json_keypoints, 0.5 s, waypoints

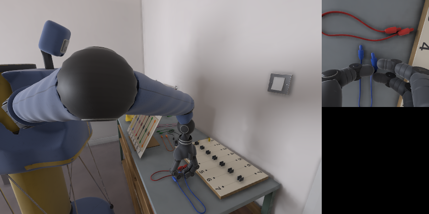R 706 -309 33, 1 0 -100, 95 31 1, 1, tips 0 -14 159, 15 12 160, -15 5 159. Base. Camera 519 -889 566, 13 95 -29, 99 -14 -1
{"arm": {"points": [705.2, -309.2, 153.3, 696.1, -312.0, 33.2, 715.7, -305.6, 33.3], "thumb": [0.0, -14.2, 158.7], "index": [15.2, 12.4, 159.7], "middle": [-15.2, 5.5, 159.4]}, "base": [0.0, 0.0, 0.000]}

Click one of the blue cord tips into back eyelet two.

{"arm": {"points": [705.7, -309.1, 171.3, 696.4, -311.9, 51.2, 715.4, -305.8, 51.3], "thumb": [0.0, -13.2, 156.9], "index": [15.2, 10.9, 159.1], "middle": [-15.2, 3.8, 159.4]}, "base": [-0.1, 0.6, 0.000]}
